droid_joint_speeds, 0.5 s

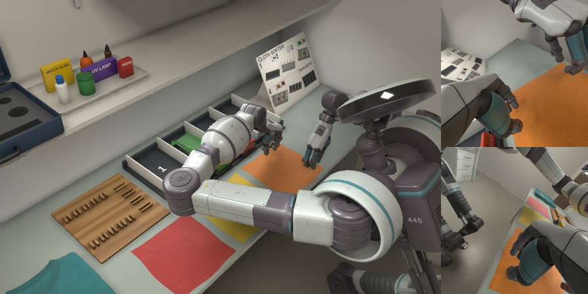R joints 51 67 -14 141 101 -79 -35, 423 -212 57, 0 0 -100, -4 100 0, 27, tips 21 34 153, 30 81 155, 6 82 155. L joints 114 26 -84 109 86 -57 -7, 610 -160 47, 0 -1 -100, -3 100 -1, 26, tips 22 -34 154, 29 -81 154, 6 -81 154. Torso joints 310. Base. Camera -143 965 1131, 53 -57 -63, -72 -69 2

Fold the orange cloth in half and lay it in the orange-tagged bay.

[0.31, -0.39, -0.39, 0.03, -0.33, -0.13, 0.33, 0.78, 0.000, 0.000, 0.000, 0.000, 0.000, 0.000, 0.000, 0.000, 0.000, 0.00, 0.00, 0.00, 0.00, 0.00, 0.00, 0.00, 0.78, 0.000, 0.000, 0.000, 0.000, 0.000, 0.000, 0.000, 0.000, 0.000, 0.000, 0.000, 0.000, 0.000]
